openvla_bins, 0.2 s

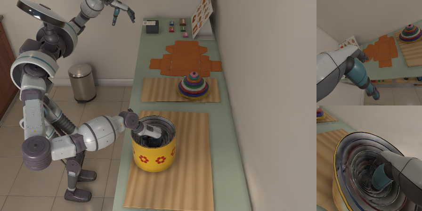R -25 213 1689, 3 73 69, 100 -2 -2, 12, tips 22 38 153, 23 85 154, 9 56 78. L -248 -595 2204, 2 75 66, -95 23 -23, 119, tips 21 14 152, 30 -130 154, 6 -130 154. Base. Camera 1373, -2 -75 -66

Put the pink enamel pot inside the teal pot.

130 127 127 128 128 128 22 128 122 129 127 130 129 128 127 134 128 128 128 128 128 128 255 128 128 128 128 128 128 128 128 128 128 128 128
